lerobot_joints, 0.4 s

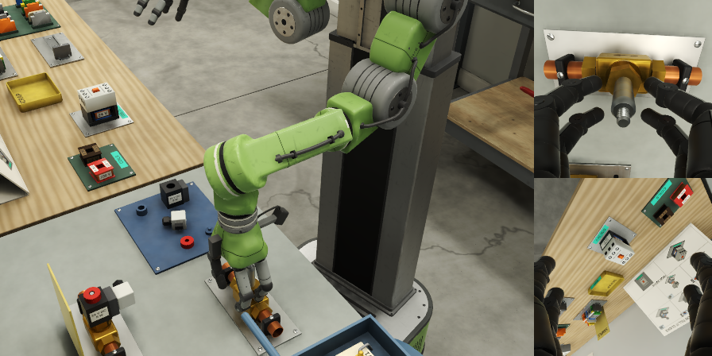R joints 90 -42 37 134 151 147 23, 196 -421 271, 46 -22 -86, 84 43 34, 126, tips 18 -74 147, 18 74 147, -18 74 147, -18 -74 147. L joints -6 15 5 76 140 119 41, 523 153 58, 0 0 -100, 24 97 0, 40, tips 18 28 147, 18 -28 147, -18 -28 146, -18 28 147. Torso joints 812. Base. Camera 1005 664 830, -58 -54 -61, -68 73 0
{"right_j1.pos": 90.5, "right_j2.pos": -41.8, "right_j3.pos": 37.0, "right_j4.pos": 134.2, "right_j5.pos": 150.6, "right_j6.pos": 147.0, "right_j7.pos": 22.7, "right_grip.pos": 100, "right_thumb_x.pos": 18.4, "right_thumb_y.pos": -73.9, "right_thumb_z.pos": 146.7, "right_index_x.pos": 18.4, "right_index_y.pos": 73.7, "right_index_z.pos": 146.7, "right_middle_x.pos": -18.4, "right_middle_y.pos": 73.7, "right_middle_z.pos": 146.7, "right_ring_x.pos": -18.4, "right_ring_y.pos": -73.7, "right_ring_z.pos": 146.7, "left_j1.pos": -5.6, "left_j2.pos": 15.4, "left_j3.pos": 4.8, "left_j4.pos": 76.4, "left_j5.pos": 140.0, "left_j6.pos": 118.9, "left_j7.pos": 41.3, "left_grip.pos": 31, "left_thumb_x.pos": 18.2, "left_thumb_y.pos": 27.5, "left_thumb_z.pos": 147.0, "left_index_x.pos": 18.4, "left_index_y.pos": -28.1, "left_index_z.pos": 146.7, "left_middle_x.pos": -18.4, "left_middle_y.pos": -27.6, "left_middle_z.pos": 146.4, "left_ring_x.pos": -18.4, "left_ring_y.pos": 27.7, "left_ring_z.pos": 146.5, "t1.pos": 812.1, "forward.pos": 0.0, "left.pos": 0.0, "turn_left.pos": 0.0}

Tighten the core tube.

{"right_j1.pos": 90.5, "right_j2.pos": -41.8, "right_j3.pos": 37.0, "right_j4.pos": 134.2, "right_j5.pos": 150.6, "right_j6.pos": 147.0, "right_j7.pos": 22.6, "right_grip.pos": 100, "right_thumb_x.pos": 18.4, "right_thumb_y.pos": -73.8, "right_thumb_z.pos": 146.7, "right_index_x.pos": 18.4, "right_index_y.pos": 73.6, "right_index_z.pos": 146.7, "right_middle_x.pos": -18.4, "right_middle_y.pos": 73.6, "right_middle_z.pos": 146.7, "right_ring_x.pos": -18.4, "right_ring_y.pos": -73.6, "right_ring_z.pos": 146.7, "left_j1.pos": -3.5, "left_j2.pos": 14.9, "left_j3.pos": 3.5, "left_j4.pos": 78.7, "left_j5.pos": 139.7, "left_j6.pos": 119.5, "left_j7.pos": 94.2, "left_grip.pos": 31, "left_thumb_x.pos": 18.1, "left_thumb_y.pos": 27.5, "left_thumb_z.pos": 147.0, "left_index_x.pos": 18.4, "left_index_y.pos": -28.8, "left_index_z.pos": 146.7, "left_middle_x.pos": -18.4, "left_middle_y.pos": -28.3, "left_middle_z.pos": 146.1, "left_ring_x.pos": -18.4, "left_ring_y.pos": 28.3, "left_ring_z.pos": 146.3, "t1.pos": 812.0, "forward.pos": 0.0, "left.pos": 0.1, "turn_left.pos": 0.0}
